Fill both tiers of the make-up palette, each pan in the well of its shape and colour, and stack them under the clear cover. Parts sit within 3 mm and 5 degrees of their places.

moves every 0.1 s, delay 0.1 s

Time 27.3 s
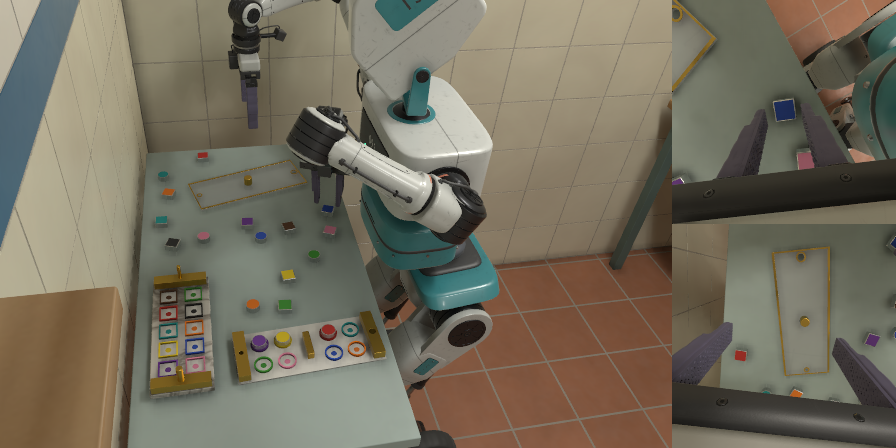C540 R459705602500600500522500402128e517635650 L511745561503598517598500480044e501646483

L500513501
L500507500
hold
hold
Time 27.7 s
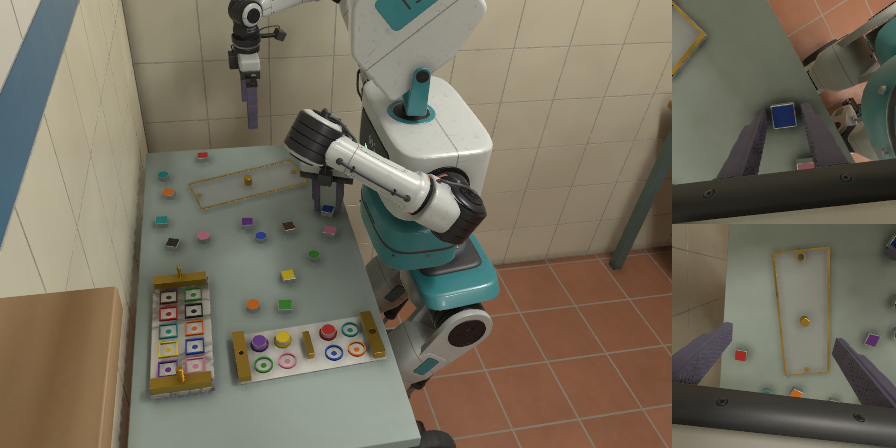C540 R459705602500600500522500402128e517635650 L511750561503598517598500480044e500647484

L500500500500500500476
hold
hold
hold
hold
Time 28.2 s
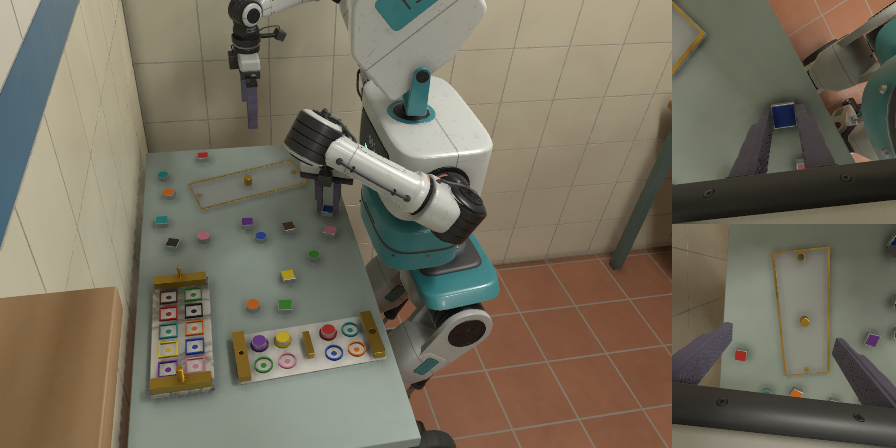C540 R459705602500600500522500402128e517635650 L511750561503598517598500480029e500647484

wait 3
L499492499
L496484494500499500500
L488482479500498500500
L480484464500497500500
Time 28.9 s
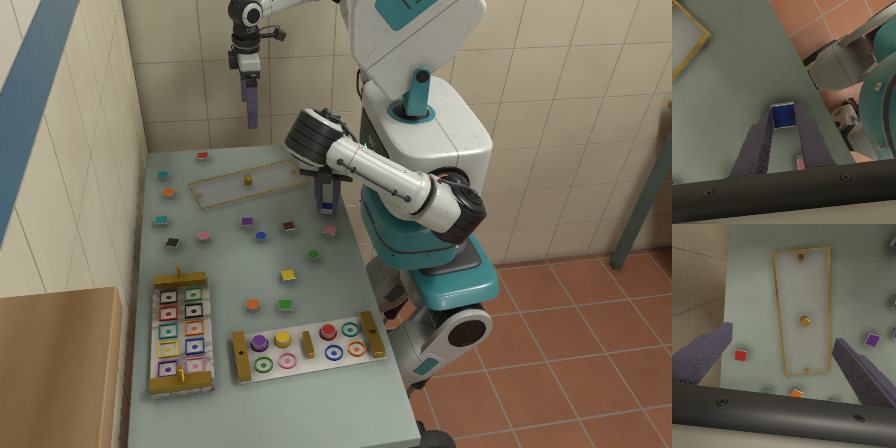C540 R459705602500600500522500402128e517635650 L510746559503598517598500481029e501645478

L475489455500496500500
L473494452500495500500e509499452
L473496451499495500500e511501455
L473497451499496500500e512505458
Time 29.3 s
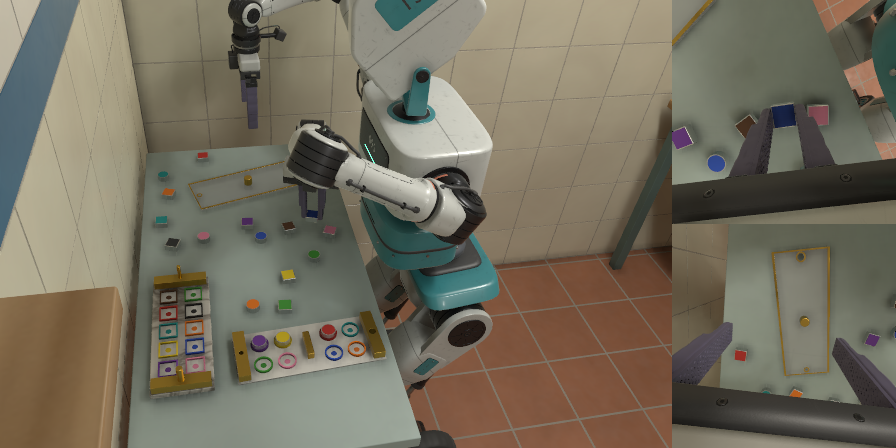C540 R459705602500600500522500402128e517635650 L498741539502598518599500488029e504645456

L473498452499496500500e514506459
L473499452499495500500e515507462
L473499452499495500500e516508465
L473500451499496500500e517509468
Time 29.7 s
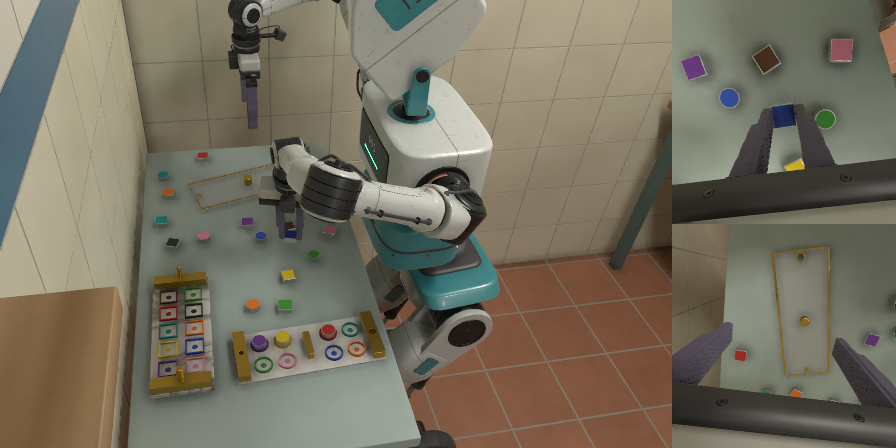C540 R459705602500600500522500402128e517634650 L486740518501598518600500495029e510648438

L473500452499496500500e517509471
L472499452500495500500e516509475
L472499452499495500500
L473500452499495500500
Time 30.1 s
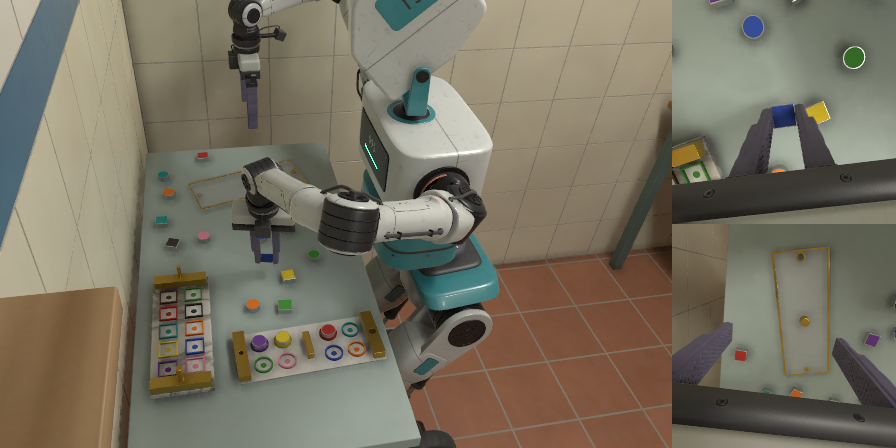C540 R459705602500600500522500402128e517635650 L473740497500598518600500501029e517653427

L473501452499495501500
L473500452499496501500
L473500452499496500500
L473500452500495500500
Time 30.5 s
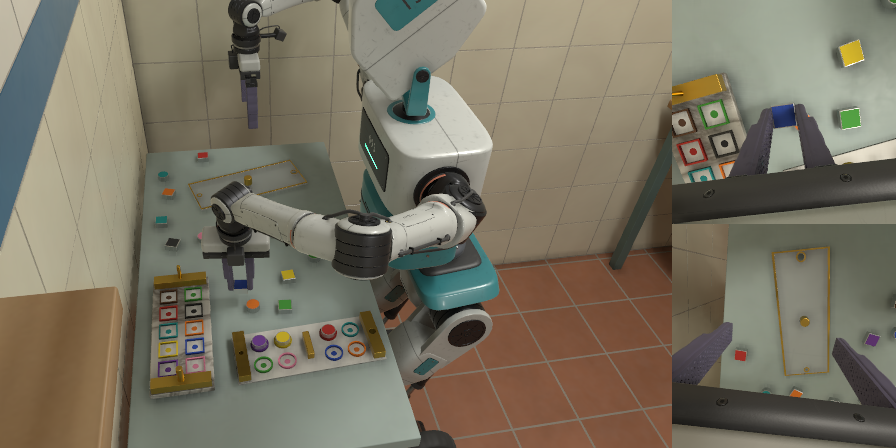C540 R459705602500600500522500402128e517635650 L461740477499598518600500508029e521658421

L472500452500495501500e500507497
L473501454499496501500
L477501459499496500500
L481502466499497500500
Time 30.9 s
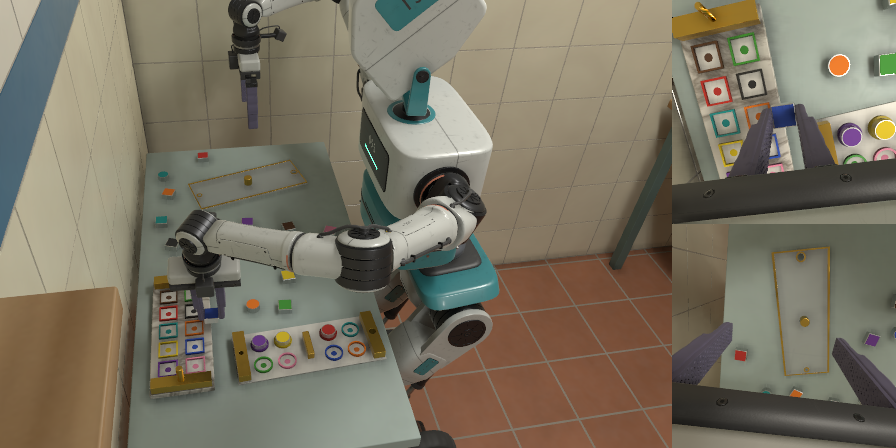C540 R459705602500600500522500402128e517635650 L449740456498598518599500515029e520662420

L487502477499498501500
L493502487
L496501495
L499500499
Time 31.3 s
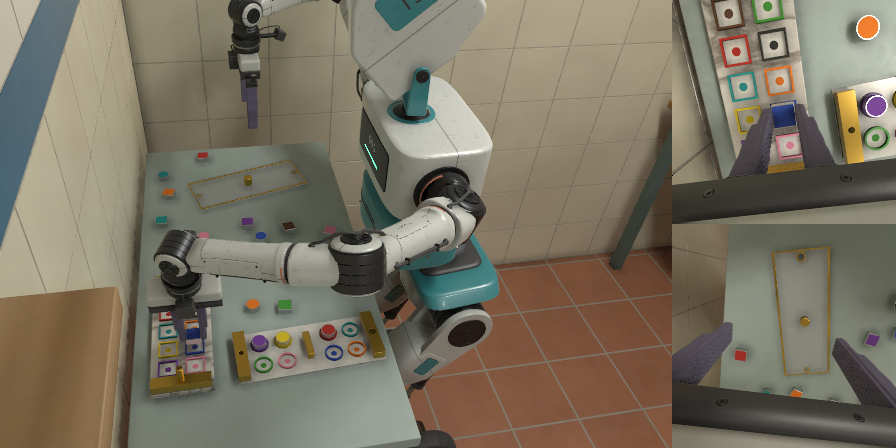C540 R459705602500600500522500402128e517635650 L444741447497598517598500517029e518664421

hold
L500500500500499500500
hold
hold
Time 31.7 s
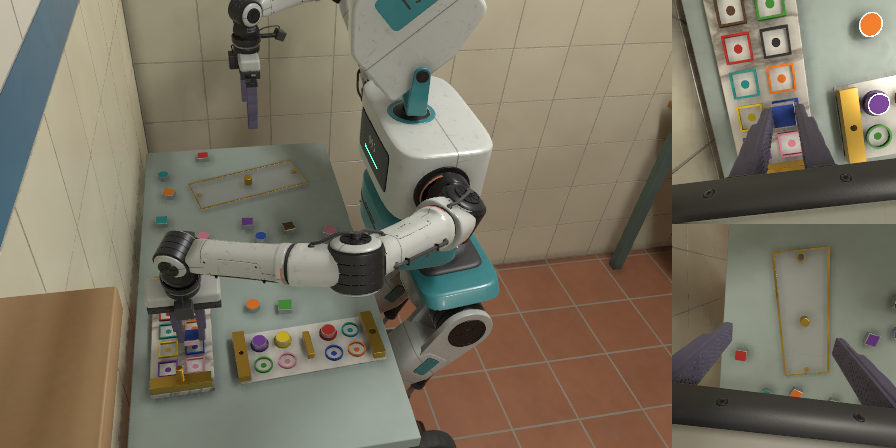C540 R459705602500600500522500402128e517635650 L443741447497599517598500518029e518664421

L502505499
L503509499
L502510499501499500500
L501508499
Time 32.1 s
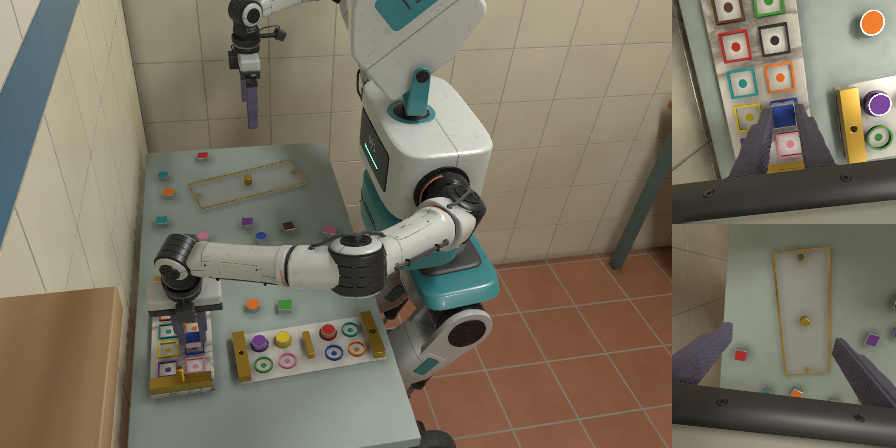C540 R459705602500600500522500402128e517635650 L444744447497598517598500518029e519665420

L500507500500500500500
L500505500
L500503500
hold
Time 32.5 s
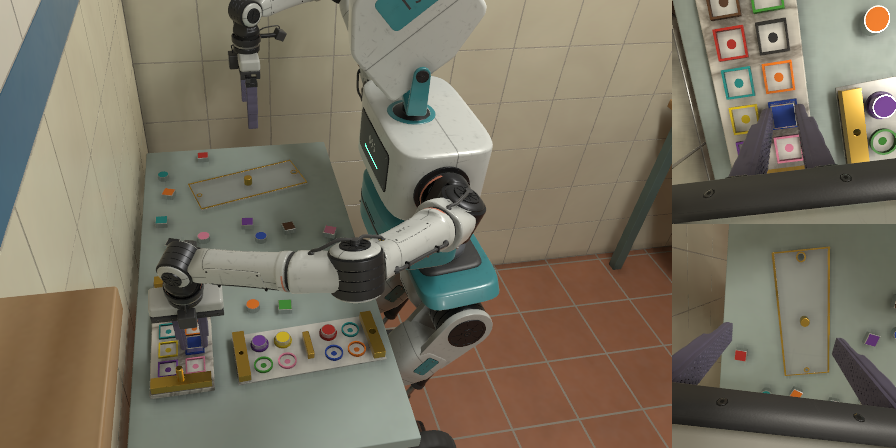C540 R459705602500600500522500402128e517635650 L444746447497598517598500519029e519666420

hold
L500501500500500500510
L500501500500500500509
hold
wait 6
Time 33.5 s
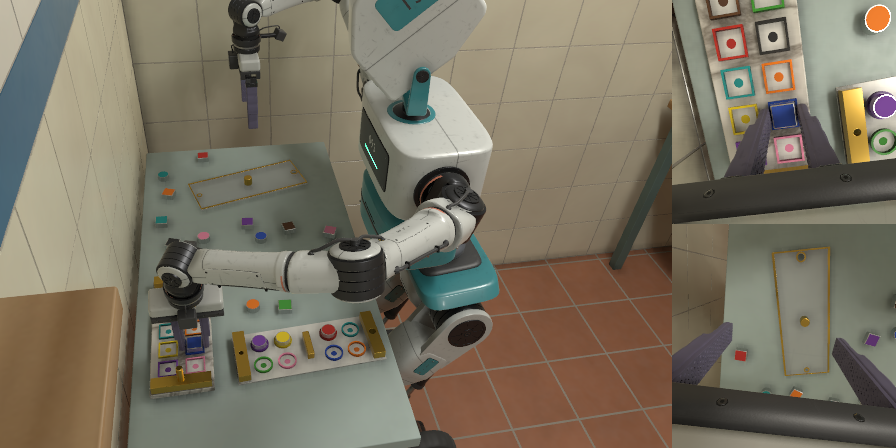C540 R459705602500600500522500402128e517635650 L444747447497598517598500519038e519666420

hold
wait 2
L500492500
L503484502
L515481511498501499500
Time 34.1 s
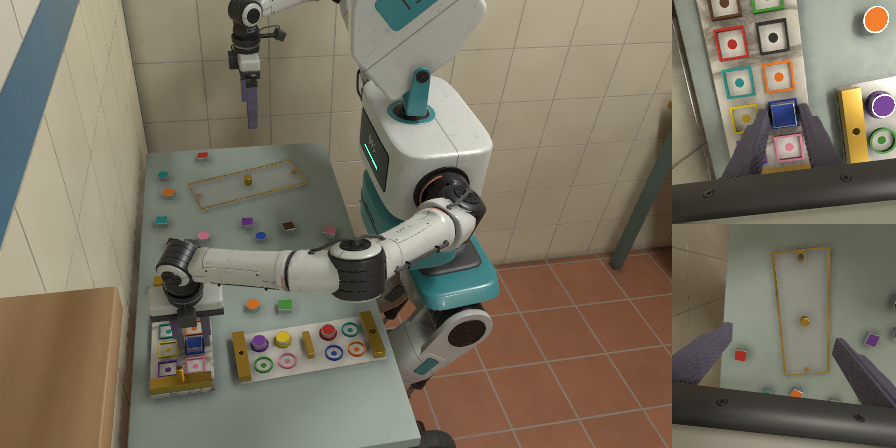C540 R458705602500600500522500402128e517635650 L445743447497598517598500519038e520664419

L528483521496502499506e516480494
L537490527496502499500e519480493
L541498530496502499500
L543502530495502498500
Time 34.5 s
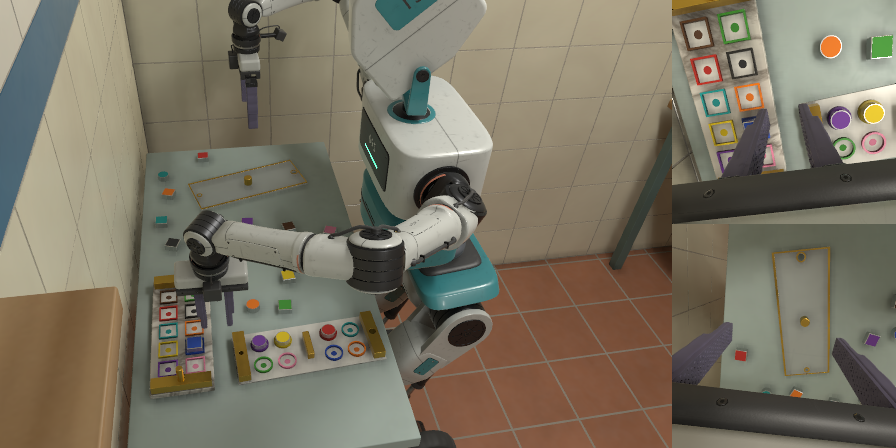C540 R459705602500600500522500402128e517635650 L460739458498599511599501516038e527657416

L542503530495502499500
L541504530496502499500
L540505529496502498500e501488505
L535506526496502498500
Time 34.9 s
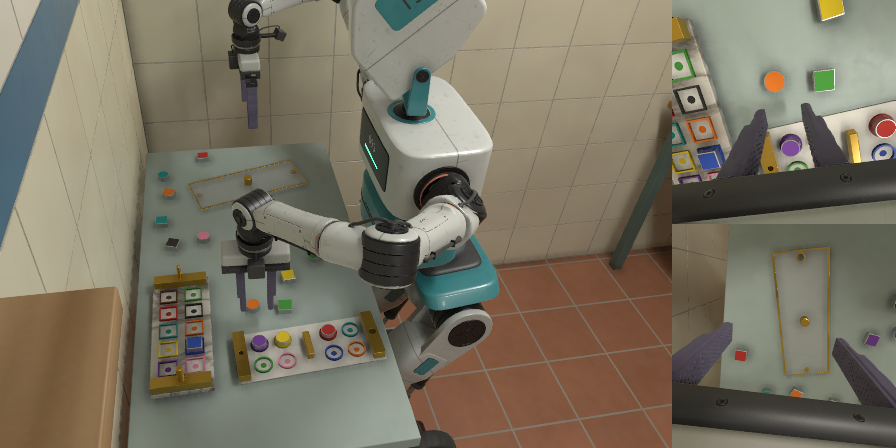C540 R459705602500600500522500402128e517634650 L478741470499600504599501513044e530652417

L528505521497502499500
L519504514
L510504508500501499500
L504503503
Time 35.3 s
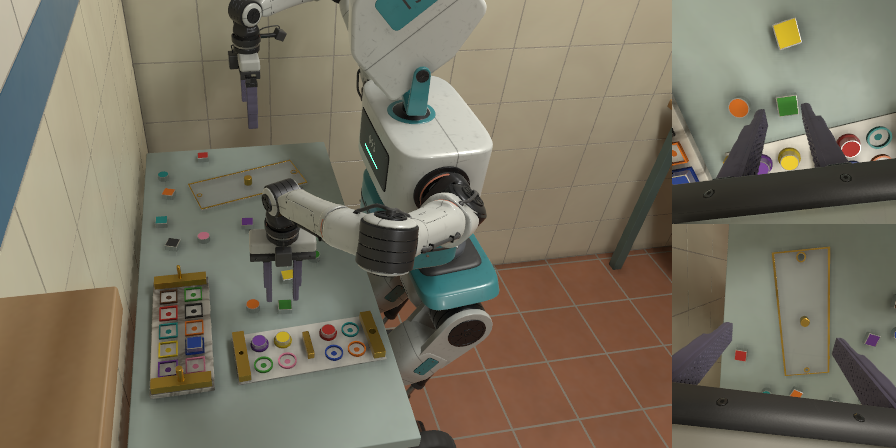C540 R459705602500600500522500402128e517634650 L487743477499600500599500511044e528650419

hold
L501500500500500500500
hold
hold
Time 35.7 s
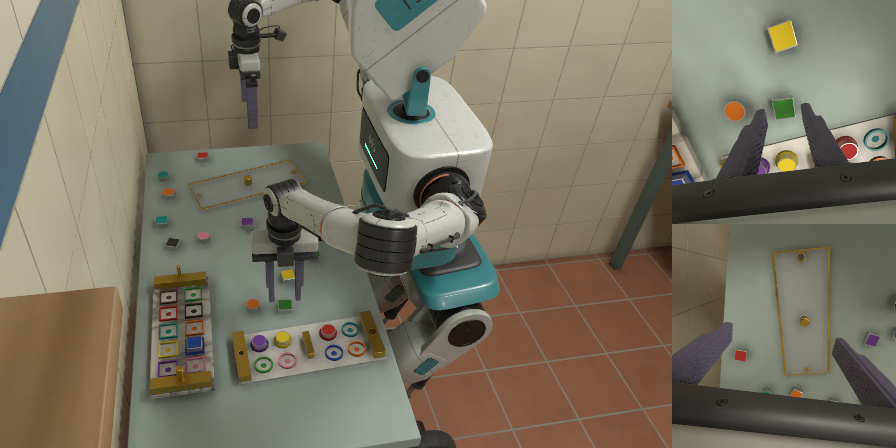C540 R459705602500600500522500402128e517634650 L488743477500600500599500511044e528650419

L500509500
L500518501
L500518501
L500513500
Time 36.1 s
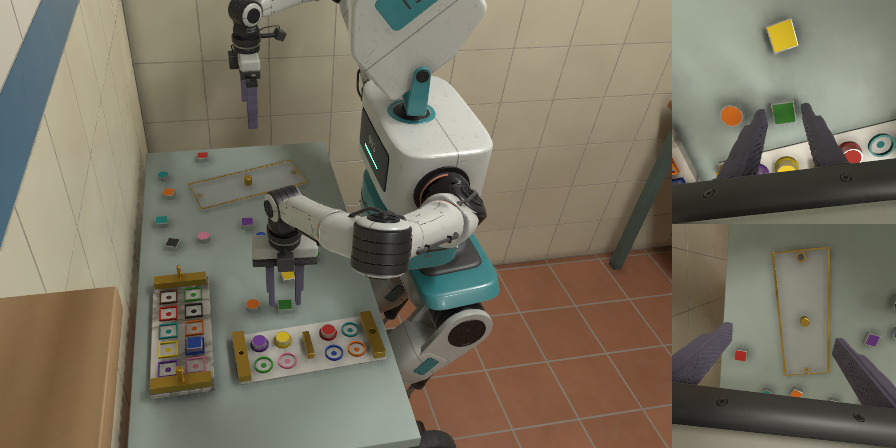C540 R458705602500600500522500402128e517634650 L488749477500600500599500511044e526653419

hold
L500502500
hold
L500500500500500500475
L500500500
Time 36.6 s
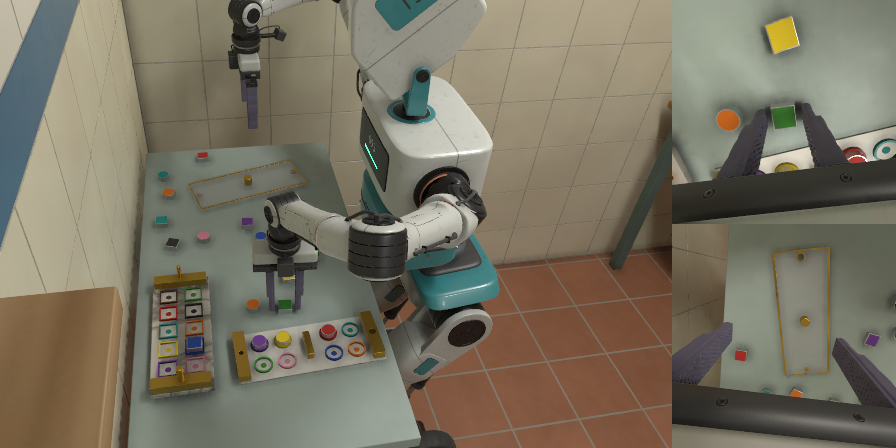C540 R459705602500600500522500402128e517634650 L488750477500600500599500511044e526653419

hold
hold
hold
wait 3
L498494500
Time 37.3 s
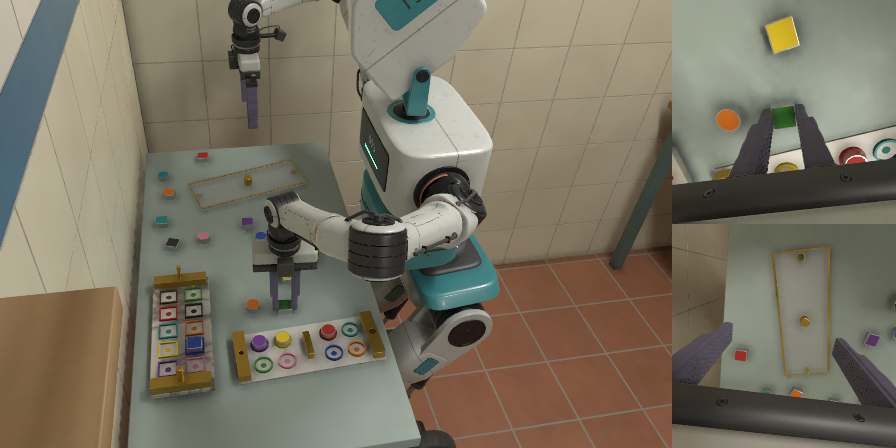C540 R459705602500600500522500402128e517634650 L488750477500600500599500511029e526653419

L494486501e501491504
L480482502500499500500
L465483502499498499500
L455487503500498499500
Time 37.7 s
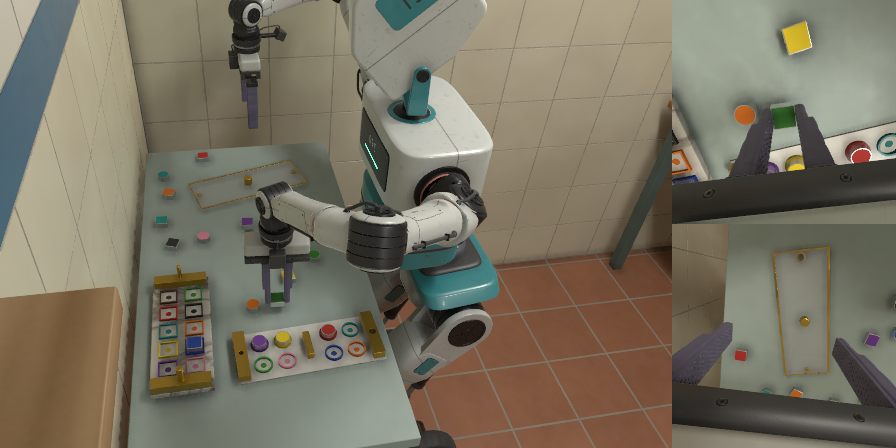C540 R459705602500600500522500402128e517634650 L479744478501600500599499512029e523651423

L452491504500498501500
L450493504500498501500
L450495504500497501500e475505525
L450496505e475506528
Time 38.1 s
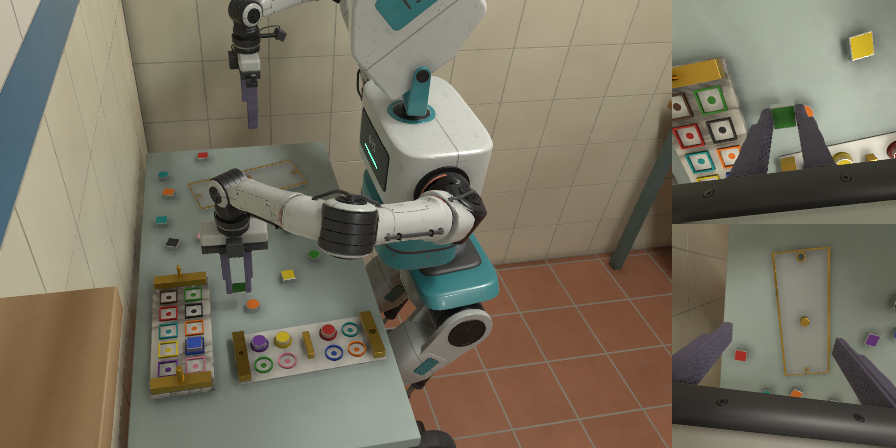C540 R459705602500600500522500402128e517634650 L458740480501600500599499515029e512653433

L452497504500498501500
L459499503500498501500
L467503502
L480506501
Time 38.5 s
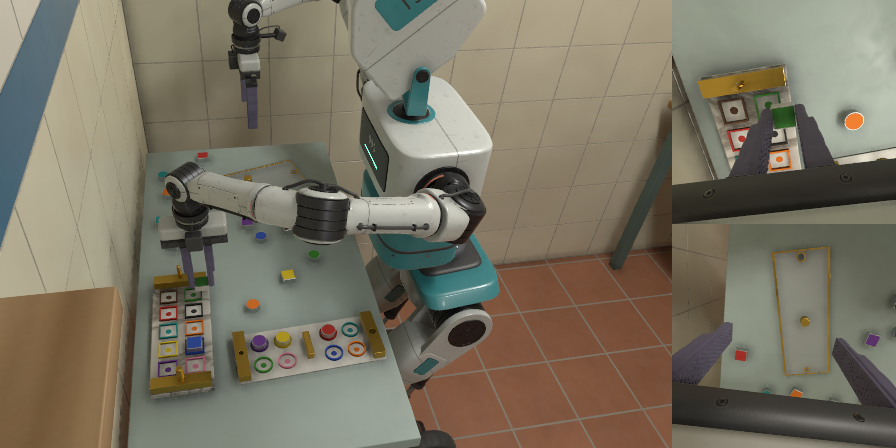C540 R459705602500600500522500402128e517634650 L440740482501600501598499518029e503658444

L491507500
L497505499500499501500
L499502499500499501500
hold
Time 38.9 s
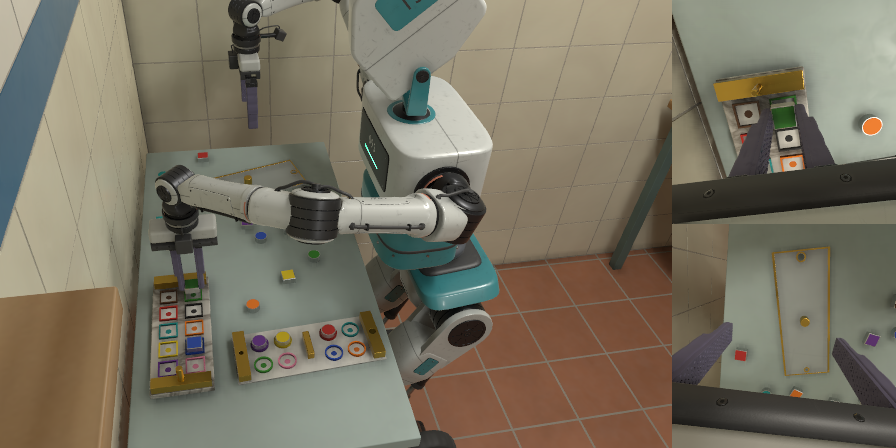C540 R459705602500600500522500402128e517635650 L438742482500600500598500519029e502660446

hold
L500504500
L500508500
L501509500
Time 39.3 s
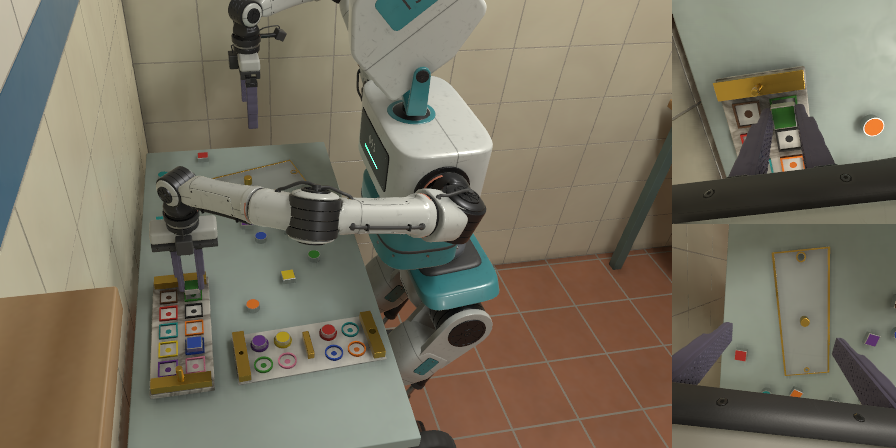C540 R459705602500600500522500402128e517635650 L438744482500600500598500519029e501661445

L500508500
L500507500
L500505500
L500503500
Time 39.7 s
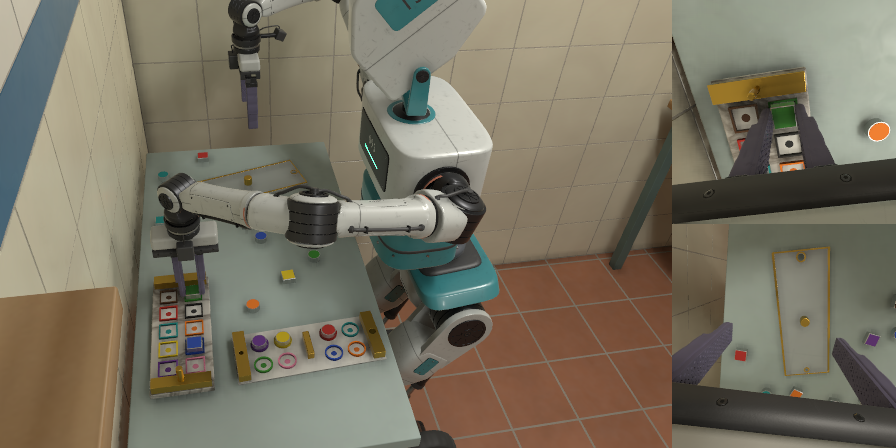C540 R459705602500600500522500402128e517635650 L438747482500600500598500519029e501662445

L500501500
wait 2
L500500500500501499510
L500500500500501499509
L500500500500500500500
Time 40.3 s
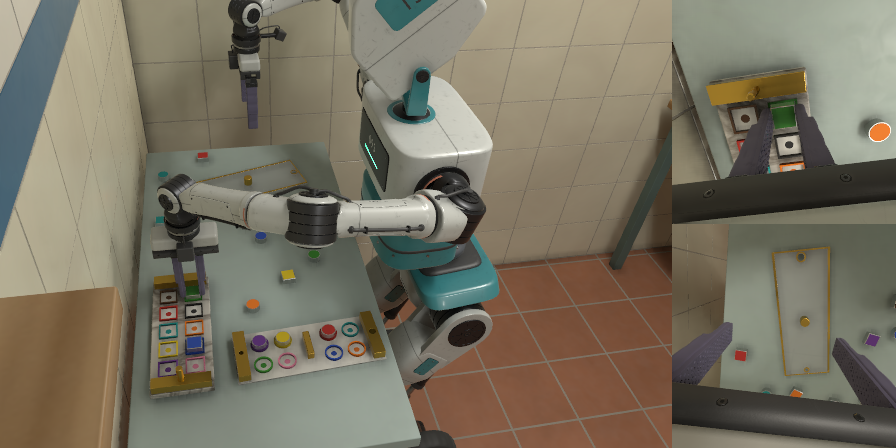C540 R459705602500600500522500402128e517635650 L438747482501600500598499518029e501663446

hold
L500500500
hold
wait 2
L500493500
